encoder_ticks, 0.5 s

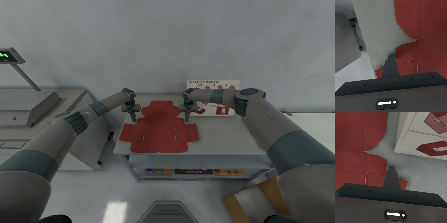R joints 80 16 -110 60 91 -68 45, 728 -152 20, -1 -5 -100, 0 -100 5, 0. L joints 64 28 -75 63 66 -83 33, 727 273 20, -1 5 -100, -1 -100 -5, 0. Torso joints 789. Base. Head 0 45. Camera 140 1 716, 70 0 -71, 0 -100 0
2957,2236,799,2728,3079,1278,2563,0,2781,2369,1195,2761,2804,1099,2424,0,789,0,0,2048,2049,2560

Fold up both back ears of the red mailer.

2948,2231,798,2720,3073,1287,2562,0,2774,2366,1194,2753,2798,1110,2421,0,789,0,0,2048,2051,2560
